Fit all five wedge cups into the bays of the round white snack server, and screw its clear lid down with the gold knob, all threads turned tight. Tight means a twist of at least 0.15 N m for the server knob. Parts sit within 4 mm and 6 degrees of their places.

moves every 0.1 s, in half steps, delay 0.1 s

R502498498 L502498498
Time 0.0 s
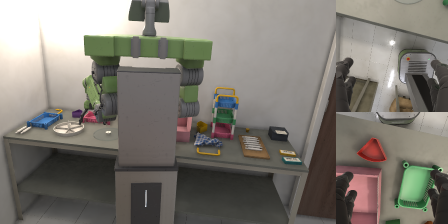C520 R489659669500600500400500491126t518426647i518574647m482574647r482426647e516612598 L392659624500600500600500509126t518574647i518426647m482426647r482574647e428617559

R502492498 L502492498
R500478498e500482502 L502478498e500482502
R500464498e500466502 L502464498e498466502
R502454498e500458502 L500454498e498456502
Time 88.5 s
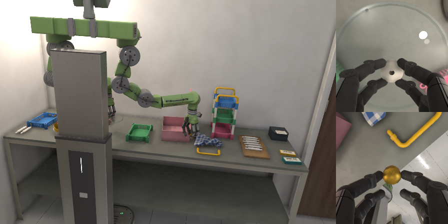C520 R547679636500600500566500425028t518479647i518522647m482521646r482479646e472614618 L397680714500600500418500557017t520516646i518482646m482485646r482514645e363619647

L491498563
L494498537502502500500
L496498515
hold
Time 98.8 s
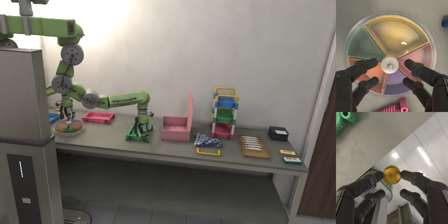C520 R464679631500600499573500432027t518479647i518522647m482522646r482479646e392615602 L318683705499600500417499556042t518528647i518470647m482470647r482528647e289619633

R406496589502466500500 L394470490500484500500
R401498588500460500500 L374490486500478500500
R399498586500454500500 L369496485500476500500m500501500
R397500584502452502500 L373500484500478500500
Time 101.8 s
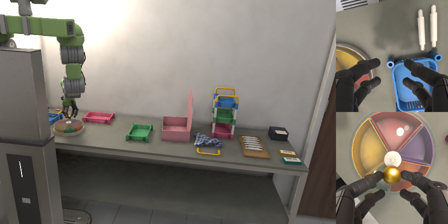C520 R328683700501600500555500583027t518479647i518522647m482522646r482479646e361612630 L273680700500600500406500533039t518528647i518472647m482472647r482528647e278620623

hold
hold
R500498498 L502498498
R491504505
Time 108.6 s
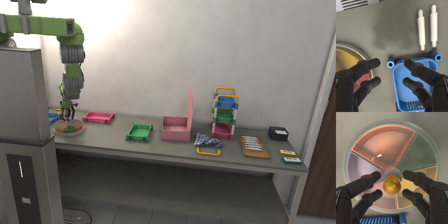C520 R322690705500600500500500400036t518474646i518526646m482526646r482474646e356616636 L273679700500600500406500533039t518528647i518472647m482472647r482528647e278620622

R502498500500386500500
R502498498502386500500
R502498498502386500500
R502498498500386500500
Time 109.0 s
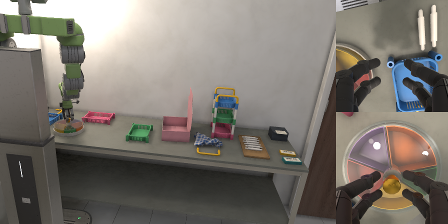C520 R322690705500600501576500435036t518474646i518526646m482526646r482474646e356615636 L273679700500600500406500533039t518528647i518472647m482472647r482528647e278620622

R502498498500386500500
R502498498500386500500
R502500498500386500500
R500498498500386500500
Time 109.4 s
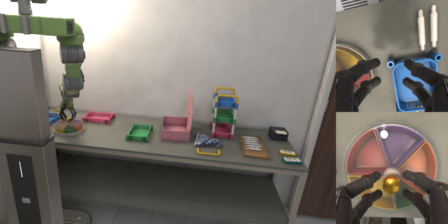C520 R322690705500600500599500515036t518474646i518526646m482526646r482474646e356614637 L273679700500600500406500533039t518528647i518472647m482472647r482528647e278620622

R502498498500388500500
R502498498500400500500
R502500498500418500500
R500498498500442500500
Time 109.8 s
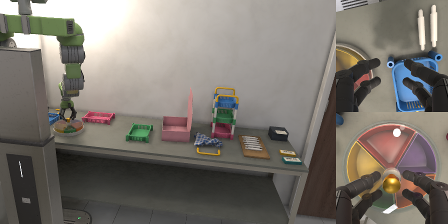C520 R322690705500600500562500578036t518474646i518526646m482526646r482474646e356612637 L273679700500600500406500533039t518528647i518472647m482472647r482528647e278620622

R502498498500464500500
R502498498500484500500
hold
hold
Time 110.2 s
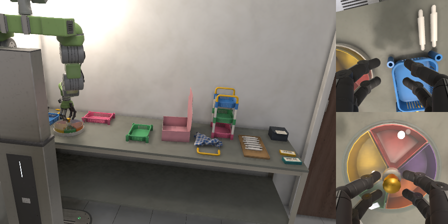C520 R322690705500600500549500587036t518474646i518526646m482526646r482474646e356612637 L273679700500600500406500533039t518528647i518472647m482472647r482528647e278620622

Rt500502500i500498500m500498500r500502500
Rt500508500i500492500m500492500r500508500
Rt500511500i500488500m500489500r500512500
Rt500511500i500489500m500489500r500511500
Rt500508497i500488496m500488496r500512496
Rt500501500i500499500m500499500r500501500
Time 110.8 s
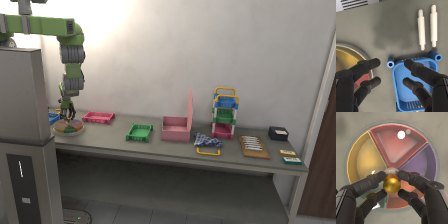C520 R322690705500600500549500587013t518486646i518514647m482515646r482486646e356612637 L273679700500600500406500533039t518528647i518472647m482472647r482528647e278620622

Rt500503499i500496499m500497499r500504499
Rt500513495i500481492m500483493r500518492
Rt500523488i500468481m500469482r500531481
Rt500517492i500475487m500478489r500523488
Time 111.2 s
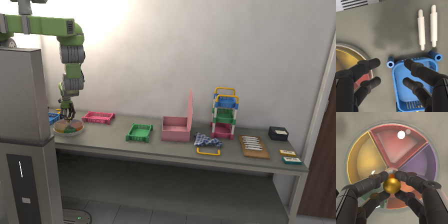C520 R322690705500600500549500587006t518489645i518511645m482508644r482492644e356612637 L273679700500600500406500533039t518528647i518472647m482472647r482528647e278620622

R502498498500502502500t500513494i500479490m500483492r500518491
R500498498500516502500t499511496i500482492m500486494r500516493
R500498498500536500500t499509497i500484493m500488495r500514494
R502500498500562500500t499508497i500486494m500489496r500513495
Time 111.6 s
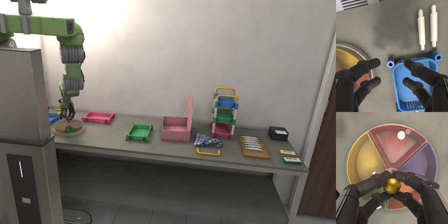C520 R322690705500600500556500583003t519491645i518510645m482507644r482492644e356612637 L274679700500600500406500533039t518528647i518472647m482472647r482528647e278620622

R502500498502584500500t499507497i500488495m500491497r500510496
R502500498500600500500t499505498i500490496m500494498r500508497
R502502500500608500500t499504498i500492497m500495498r500507498
R502502500500612500500t499503499i500493498m500496499r500505499
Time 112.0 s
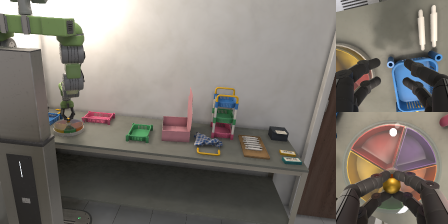C520 R322690705500600500595500531004t519490645i518510646m482507645r482492645e356614637 L273679700500600500406500533039t518528647i518472647m482472647r482528647e278620623

R502502498500614500500t499503499i500495498m500498499r500503499
R502502498500614500500t499502500i500496499m500499500r500502500
R502502498500616500500t499501500i500497499m500500501r500501500
R502502498500616500500i500498500m500501501
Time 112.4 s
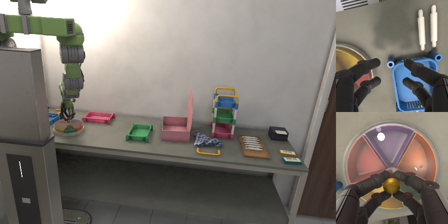C520 R322690705500600500586500449005t519490646i518511646m482509645r482491646e356615637 L273679700500600500406500533039t518528647i518472647m482472647r482528647e278620623

R504504498500614500500t499500500i500499499r500499500
R504504498500614498500
R504504498500614498500m500501500
R504504498500614500500i500499500
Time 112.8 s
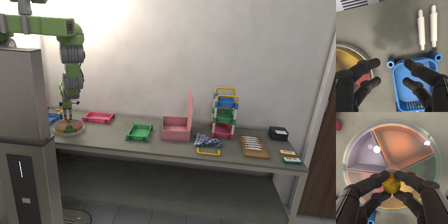C520 R321690705500600500516500401006t519489646i518511646m482509646r482491645e356617637 L273679700500600500406500533039t518528647i518472647m482472647r482528647e278620623

R504504498500614500500i500499500r500499501
R504504498500614500500m500501501
R504504498500614500500i500499500r500498501
R504504496500614500500m500501501
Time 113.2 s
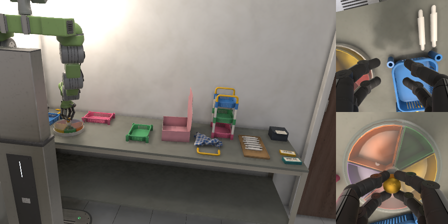C520 R321690705500600501436500423006t519489646i518511646m482510645r482491646e356618636 L273679700500600500406500533039t518528647i518472647m482472647r482528647e278620623

R504504496500616500500t500499500
R504504496500614500500
R504504496498614500500
R504504496498614500500
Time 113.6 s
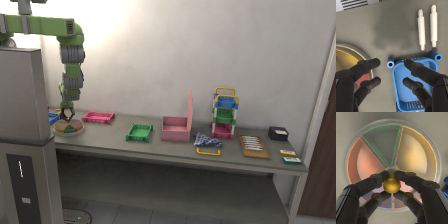C520 R322690705500600501400500499006t519489646i518511646m482509646r482491646e356619636 L273679700500600500406500533039t518528647i518472647m482472647r482528647e278620623

R504504496500614500500
R504504496500614500500
R504504496500612500500
R502504496500600500500
